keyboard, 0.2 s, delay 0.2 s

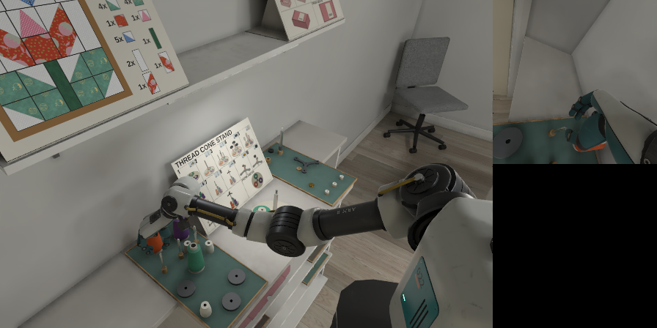R -263 808 636, -1 100 0, -96 0 -28, 24, tips 15 27 124, 24 66 125, 6 66 125, -10 40 66, -21 39 59. Base. Camera 941, 1 61 80, 100 -1 0

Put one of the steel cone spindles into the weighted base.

> d3 f12 s1 x1
